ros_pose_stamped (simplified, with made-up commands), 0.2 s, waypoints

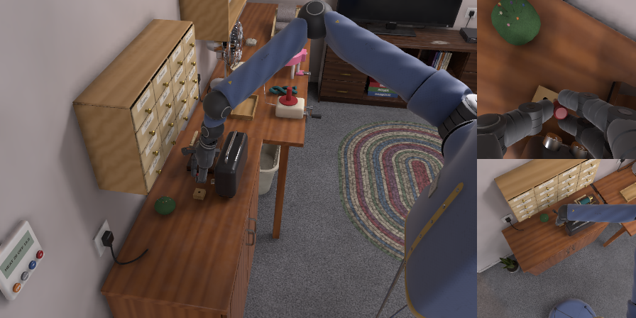R 907 -217 107, 29 -8 -95, 44 -87 21, 4, tips 0 -14 176, 15 11 178, -15 13 178. Camera 423 762 1074, 24 -73 -63, -95 -32 0
pose: {position: {x: 0.9069, y: -0.2167, z: 0.1069}, orientation: {x: 0.958, y: 0.242, z: 0.134, w: 0.078}}
gripper: {position: 0.0035}
thumb: {thumb_x: 0.0000, thumb_y: -0.0141, thumb_z: 0.1762}
index: {index_x: 0.0152, index_y: 0.0111, index_z: 0.1777}
middle: {middle_x: -0.0152, middle_y: 0.0128, middle_z: 0.1777}

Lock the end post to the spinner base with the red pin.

pose: {position: {x: 0.9115, y: -0.2287, z: 0.1367}, orientation: {x: 0.949, y: 0.218, z: 0.217, w: 0.066}}
gripper: {position: 0.0000}
thumb: {thumb_x: 0.0000, thumb_y: -0.0063, thumb_z: 0.1731}
index: {index_x: 0.0152, index_y: 0.0061, index_z: 0.1756}
middle: {middle_x: -0.0152, middle_y: 0.0071, middle_z: 0.1758}
